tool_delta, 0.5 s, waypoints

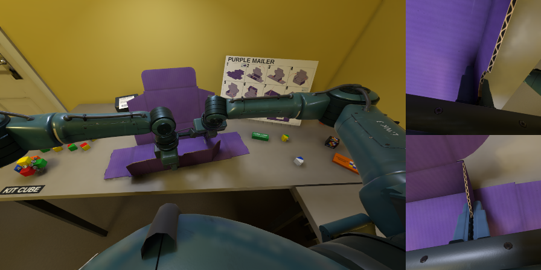R 12 387 421, -12 87 48, 97 -1 25, 4. L -106 426 284, 0 100 1, 22 1 -97, 3. Base. Head -13 43. Camera 442, 0 69 73, 100 0 0

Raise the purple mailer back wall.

R480500514499523500501 L499499505499499498497 B500500500
